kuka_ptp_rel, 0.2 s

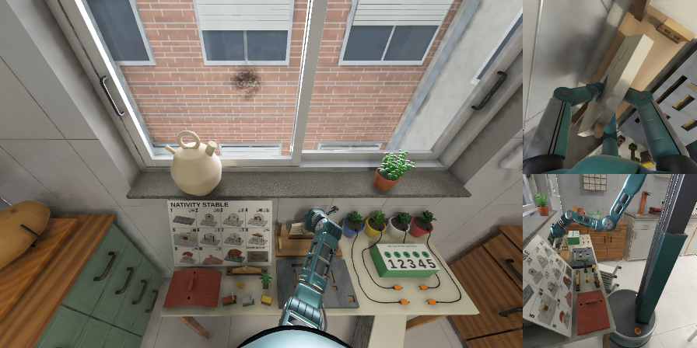R joints 2 21 80 28 -52 145, 616 38 122, 25 11 -96, -87 -41 -27, 4, tips 0 -19 153, 5 3 151, -5 3 151. Torso joints 723. Base. Head 25 43. Camera 107 35 883, 66 31 -68, 42 -91 0

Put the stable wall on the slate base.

PTP_REL {A1 1.45, A2 -6.92, A3 11.01, A4 -1.33, A5 -1.66, A6 0.45}
GRIP(26.7)
